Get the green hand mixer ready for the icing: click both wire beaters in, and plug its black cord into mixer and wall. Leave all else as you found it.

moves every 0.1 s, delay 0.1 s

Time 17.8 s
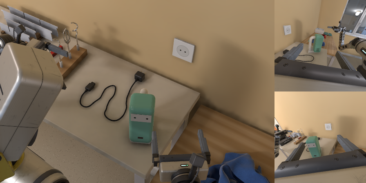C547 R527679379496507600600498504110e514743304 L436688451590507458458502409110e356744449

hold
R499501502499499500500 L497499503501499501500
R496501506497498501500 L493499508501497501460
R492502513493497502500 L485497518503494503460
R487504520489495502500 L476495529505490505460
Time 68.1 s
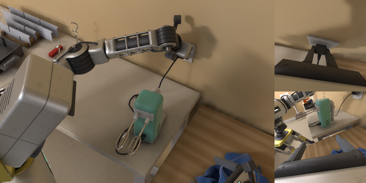C547 R548712368436540565571499570101e525713298 L543703484534577553584500446035e455682454

L502501510
L501501507
L500501505
L499501504
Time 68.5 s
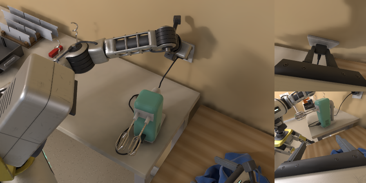C547 R548712368436540565571500570101e525713298 L543703484535577554584500446035e455682456

L499501504501500500526
hold
hold
hold
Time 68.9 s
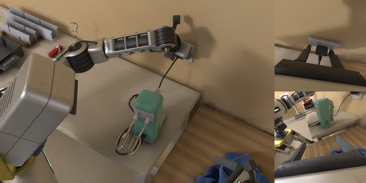C547 R548712369436540565571500570101e525713298 L542703485535576555584500446061e454683456

L500499499
L498497498
L497493495
L494488491
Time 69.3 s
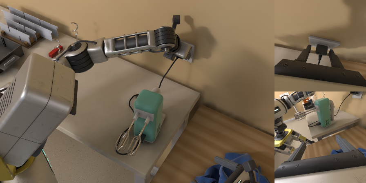C547 R548712368436540565571500570101e525713298 L542702484535576555584500446061e454682457

L492483487
L489480483
L487479479
L484481475
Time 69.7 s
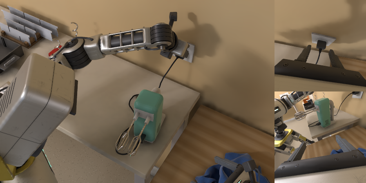C547 R548712368436540565571500570101e525713298 L537693477535576555584500446061e451678458

L482484472
L483488472
L485491475
L489494482
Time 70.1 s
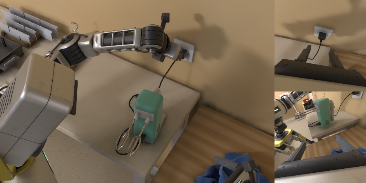C547 R548712368436540565571500570101e525713298 L529688465535576555584500446061e449676459

L493496489
hold
L499500499
hold
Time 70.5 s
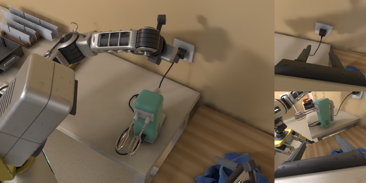C547 R548712368436540565571500570101e525713298 L527687462535576555584500446061e449675460

hold
hold
hold
hold
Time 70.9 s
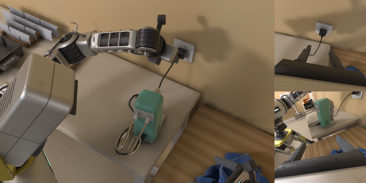C547 R548712368436540565571500570101e525713298 L527687462535576555584500446061e449675460

hold
hold
hold
hold
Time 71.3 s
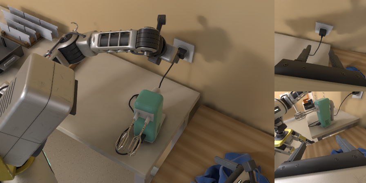C547 R548712368436540565571500570101e525713298 L527687462535576555584500446061e449675460

done
